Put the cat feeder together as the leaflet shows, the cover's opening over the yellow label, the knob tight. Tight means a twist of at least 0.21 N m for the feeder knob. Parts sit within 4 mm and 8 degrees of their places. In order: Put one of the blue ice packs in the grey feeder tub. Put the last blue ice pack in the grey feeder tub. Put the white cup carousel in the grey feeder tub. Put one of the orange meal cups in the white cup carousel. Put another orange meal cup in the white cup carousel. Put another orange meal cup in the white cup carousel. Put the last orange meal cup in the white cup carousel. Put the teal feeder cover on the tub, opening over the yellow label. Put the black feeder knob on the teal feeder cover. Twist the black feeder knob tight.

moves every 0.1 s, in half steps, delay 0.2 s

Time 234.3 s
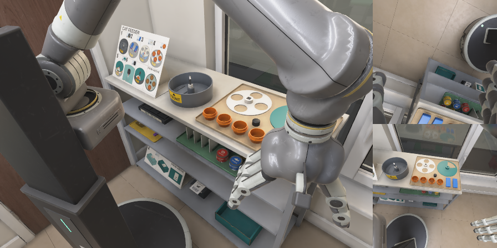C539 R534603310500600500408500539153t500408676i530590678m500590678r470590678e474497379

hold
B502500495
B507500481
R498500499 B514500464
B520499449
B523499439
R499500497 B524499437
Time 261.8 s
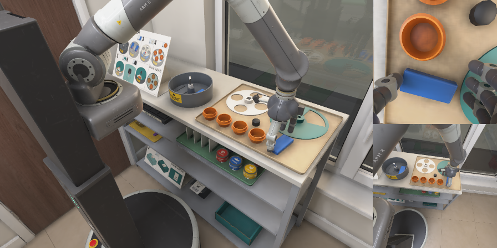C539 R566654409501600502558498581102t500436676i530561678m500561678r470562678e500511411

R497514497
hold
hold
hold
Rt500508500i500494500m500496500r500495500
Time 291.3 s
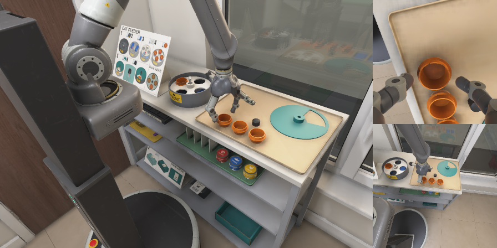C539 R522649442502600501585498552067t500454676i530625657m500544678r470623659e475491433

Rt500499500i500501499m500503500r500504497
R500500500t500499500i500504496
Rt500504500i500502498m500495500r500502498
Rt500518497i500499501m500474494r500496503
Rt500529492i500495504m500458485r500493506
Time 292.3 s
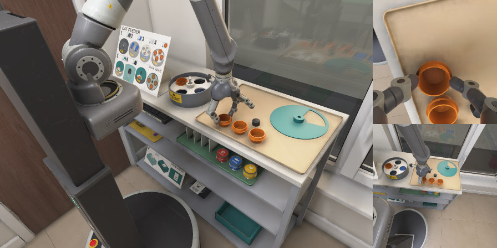C539 R522652442502600501585497552048t500462675i530621660m500533677r470619661e478493434

R500484500t500517496i500492506m500475493r500492505
R500476500t500515497i500492505m500478494r500492505
R500474500t500514497i500492505m500480495r500492505
R500482500t500513497i500492505m500481495r500492505
Rt500512498i500492505m500482496r500492504
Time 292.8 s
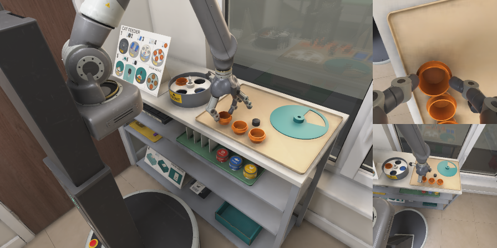C539 R522648442502600501585497552047t500463675i530608670m500533677r470607670e476491433

Rt500511498i500493504m500483496r500493503
Rt500510498i500496502m500484496r500495502
R500496502t500509498m500486496r500496502
R495482511500502500500t500508499i500498500
R488466524m500487497
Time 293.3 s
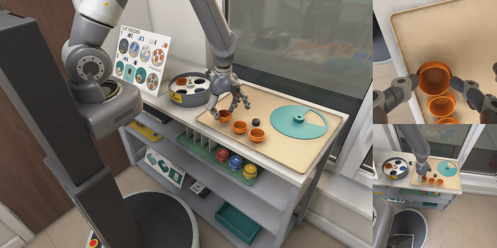C539 R522646442502600501585497552048t500463676i530599675m500534678r470597675e474490433

R479456544500502500500i500497501m500486497
R470456565t500509498
R465462578500504502500
R462466582
R462470582498504500500
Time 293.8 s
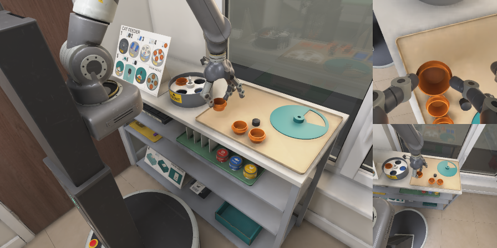C539 R518637451502600502586497551049t500462676i530596676m500534678r470594677e464485436

R464474584500504500500t500508498m500487497
R463480586500504500500m500488497e461500534
R461486585500504500500
R462494583500504500500m500487497
R466504574t500509498m500486496
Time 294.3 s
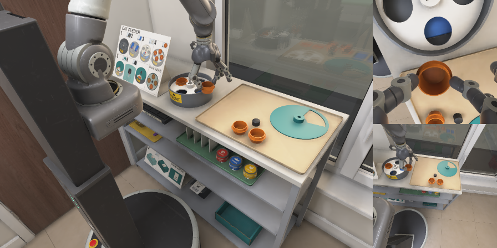C539 R506629476502600501589497546049t500462676i530595676m500534678r470594677e452483444

R477516552502502500500m500485496
R487522530
R495514511
R500504502
R500500500
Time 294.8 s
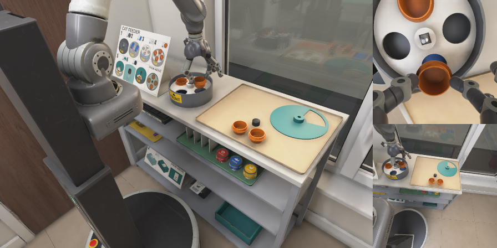C539 R499632491502600501590497544049t500462676i530595676m500534678r470594677e448486452

hold
R500504498
R502520499
R504538501500502502500
R501544502
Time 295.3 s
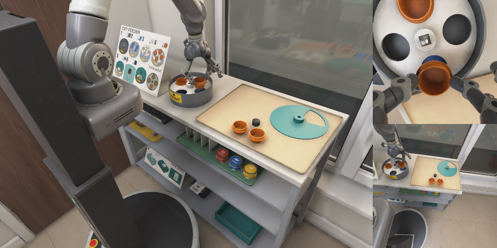C539 R499633491502600501590497545049t500462676i530595676m500534678r470594677e448486453

R500538502
R500528500
R500522498t500507499m500489498
Rt500502499m500496499
Rt500499500m500501500
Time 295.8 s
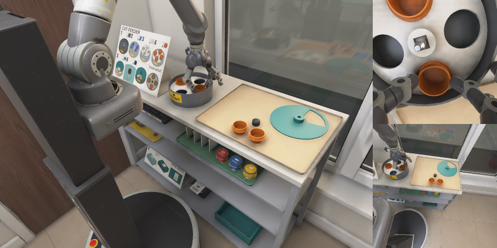C539 R500642492501600501590498544049t500462676i530595676m500534678r470594677e454492458

R498500500t500498500m500502500
Rt500497500m500503500
Rt500496500m500504500
Rt500495500i500507496m500505500r500515492
Rt500495500i500524486r500520489
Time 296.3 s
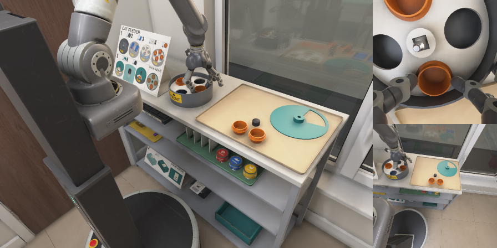C539 R500644492502600501590498544054t500460676i530595676m500537678r470594677e454492459

Rt500496500i500523486m500502500r500523485
Rt500497500i500517489r500516489
Ri500509492r500511491
Ri500506495r500506495
Rt500501500i500504496r500502498
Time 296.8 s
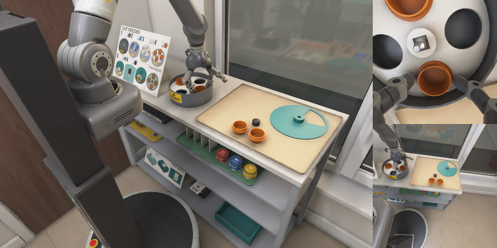C539 R500644492502600501590498544063t500455676i530619662m500541678r470620661e454492459

Rr500505496
hold
R500496500t500497500i500505496m500504500
R502474499i500505496r500501499
R506450493t500498500
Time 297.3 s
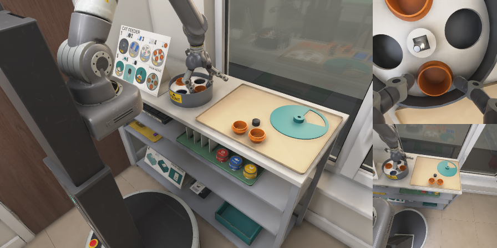C539 R500644492502600501590498544063t500455676i530620661m500541678r470624657e454492459

R518444465500506500500
R536454433500514500500
R549474415500518500500
R553492408500518502500
R553504406500518502500
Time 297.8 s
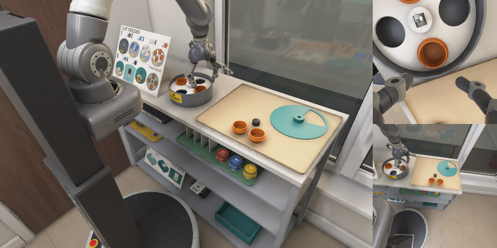C539 R505632482502600502593497538069t500453676i530625657m500544678r470625657e451486450

R553510406498518500500
R551514405498518500500
R551518407500518500500
R553522408500518500500
R553524408498518500500
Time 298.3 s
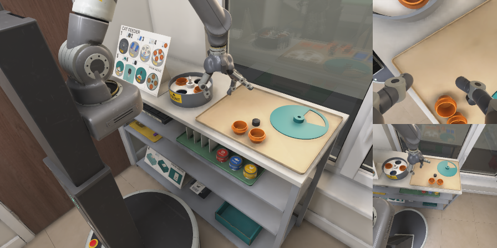C539 R520634456502600501598498521069t500453676i530625657m500544678r470625657e461485441

R550526411499518498500
R546526418500516498500
R536526436500514500500
R524522458500508500500
R510512482500504498500
